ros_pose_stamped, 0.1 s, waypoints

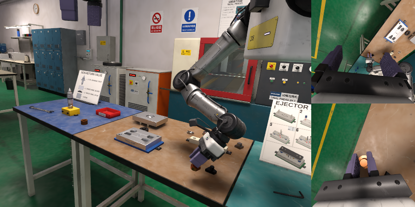R 229 -2 84, 60 4 -80, 7 -100 0, 20. L 568 133 522, 4 -5 -100, -8 -100 4, 94. Base. Camera 289 629 439, 15 -96 -24, -98 -16 6
right_pose: {position: {x: 0.2288, y: -0.0017, z: 0.0844}, orientation: {x: -0.947, y: -0.032, z: -0.319, w: 0.012}}
right_gripper: {position: 0.0203}
left_pose: {position: {x: 0.5681, y: 0.1326, z: 0.5217}, orientation: {x: 0.999, y: -0.041, z: 0.021, w: 0.022}}
left_gripper: {position: 0.0940}
base: {forward: 0.0000, left: 0.0000, turn_left: 0.000}

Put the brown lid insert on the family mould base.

right_pose: {position: {x: 0.2959, y: -0.0654, z: 0.0866}, orientation: {x: -0.945, y: -0.062, z: -0.321, w: 0.023}}
right_gripper: {position: 0.0003}
left_pose: {position: {x: 0.5683, y: 0.1326, z: 0.5213}, orientation: {x: 0.999, y: -0.041, z: 0.021, w: 0.022}}
base: {forward: 0.0002, left: -0.0001, turn_left: 0.000}
